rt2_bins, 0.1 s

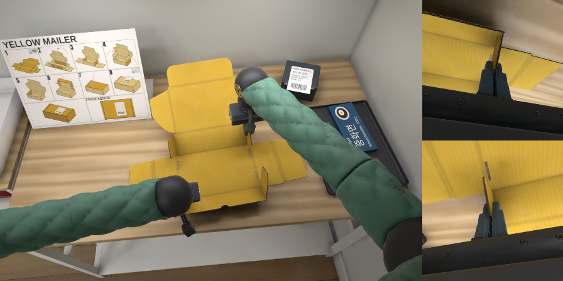R 776 -536 61, -2 -1 -100, 6 100 -1, 2. L 618 -293 64, 39 -2 -92, 6 100 0, 2. Base. Camera 298 -343 832, 52 -8 -85, -22 -97 -4

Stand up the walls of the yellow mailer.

0 125 133 129 129 115 128 255 132 132 128 129 142 128 254 128 128 128
